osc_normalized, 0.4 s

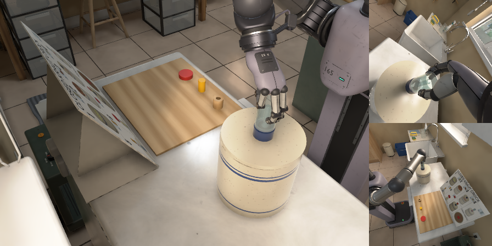R 489 121 244, 0 0 -100, 28 96 0, 36, tips 11 13 105, 21 62 106, 6 61 106, -9 36 47. Base. Camera 875 481 684, -36 -64 -68, -86 51 -2

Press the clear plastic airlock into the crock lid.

[-0.002, -0.001, 0.001, 0.000, 0.000, 0.000, -0.28, 0.005, -0.040, 0.001, -0.009, 0.051, 0.001, 0.001, 0.059, 0.001, 0.000, -0.007, 0.025, 0.000, 0.000, 0.000]
